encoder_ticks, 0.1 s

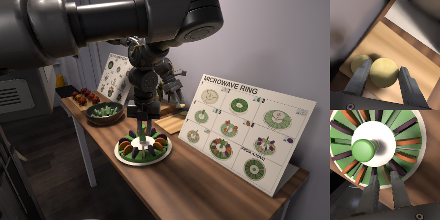R joints 98 13 -119 122 -57 -8 -47, 391 -88 113, -2 11 -99, 88 -47 -7, 20. L joints 86 24 -114 75 -34 8 -90, 657 119 89, 23 -46 -86, -83 -55 6, 46. Torso joints 804. Base. Camera 206 -695 497, 37 83 -43, 91 -42 -4
3160,2200,698,3436,1402,1960,1509,20,3027,2320,755,2900,1660,2137,1022,46,804,0,0,2048

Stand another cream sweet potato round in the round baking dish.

3173,2232,719,3418,1434,1997,1555,20,3010,2386,781,3010,1726,2122,989,45,807,0,0,2048
